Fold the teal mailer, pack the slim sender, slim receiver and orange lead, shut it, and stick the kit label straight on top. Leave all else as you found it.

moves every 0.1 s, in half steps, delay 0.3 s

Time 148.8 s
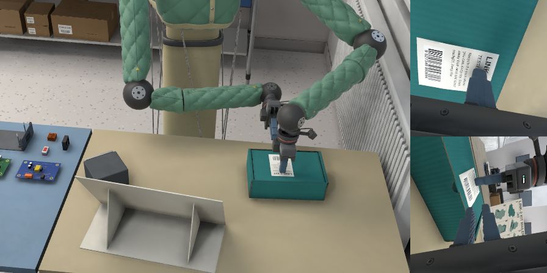C539 R576793617499518402500402482013e451780660 L582801580500600493498493400000e664730678

R422478523e431524539 L498514502
R428480521 L498508500
R455488512 L498494502
L499482506
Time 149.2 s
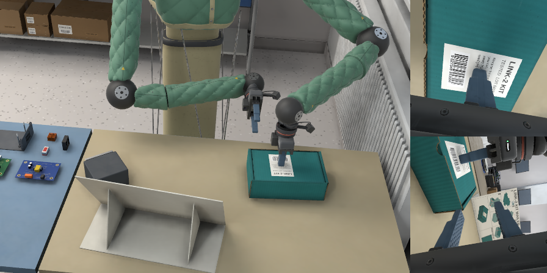C539 R560788624499518402500402482050e436781662 L582802589500600492498492400000e667730684

L501484534
L500496560
L498512548
L496520518
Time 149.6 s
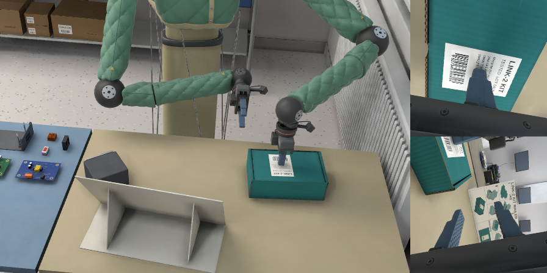C539 R550786627499518402500402482050e426783666 L582801589500600493498493400000e668730684

L496516502
L496506498
L496478500
R498498500 L502446504498500500540
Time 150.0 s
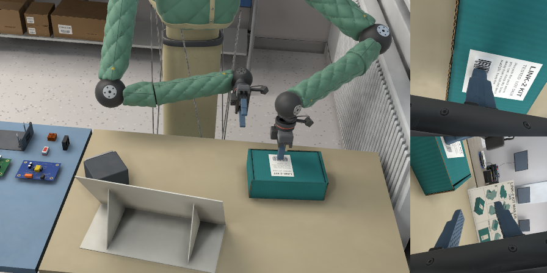C539 R550785628499518402500402482050e426783666 L582803597500600492498492400000e671730689

L530434525484500501540
L557442553470500501540
L573448568464500499540
L571450568464500501531
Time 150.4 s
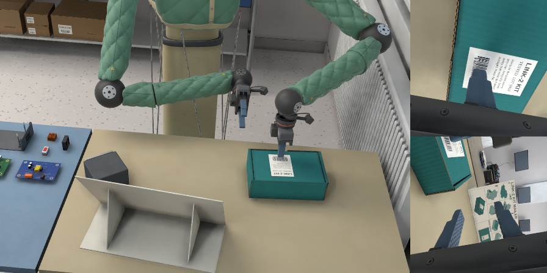C539 R550786627499518402500402482050e426783666 L582798597500600492498492400000e672728689

L572452562464500501500
L563458554466500501500
L539472535478500500500
hold
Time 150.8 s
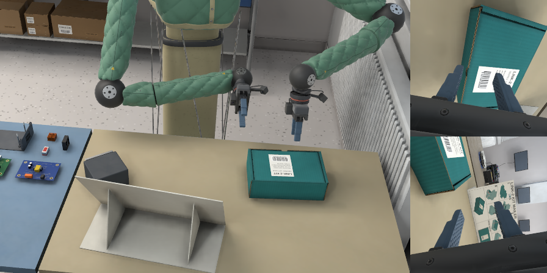C539 R550785628499518402500402482050e426783666 L597786610500595468498468405050e689717713

hold
hold
hold
hold
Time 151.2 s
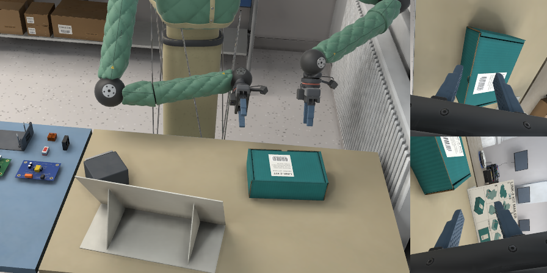C539 R550785627498518402500402482050e426783666 L606780617499588452498452412050e696708729

R499496506 L497496506
R497496506 L494494505
L494496503
hold
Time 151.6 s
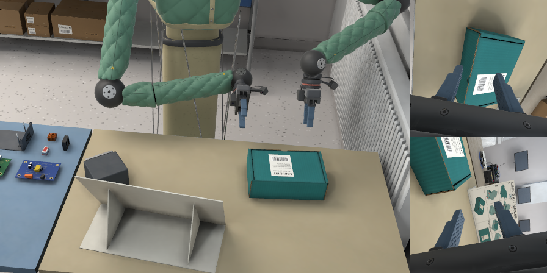C539 R550786627499518402500402482050e426783666 L606781617499588453498453412050e696708729

R498498500
hold
hold
hold
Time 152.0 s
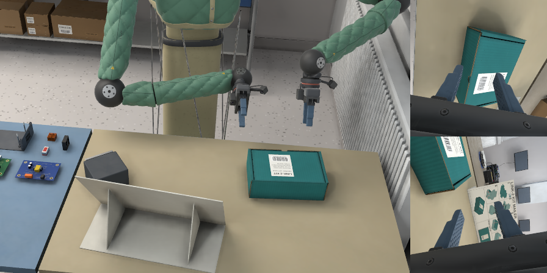C539 R550785628499518402500402482050e426783666 L606780618499588453498453412050e696708729

hold
hold
hold
hold
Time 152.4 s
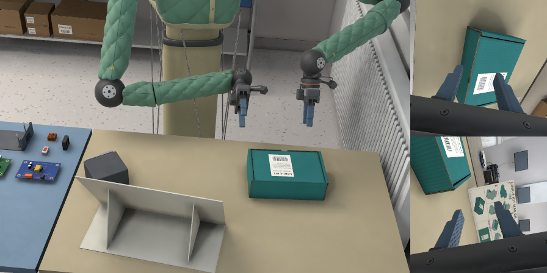C539 R550785627499518402500402482050e426783666 L606780618499588453498453412050e696708729

hold
hold
L498496502
hold
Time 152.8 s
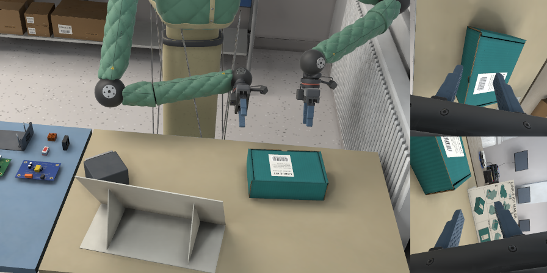C539 R550785627499518402500402482050e426783666 L606780618499588453498453412050e696708729

done
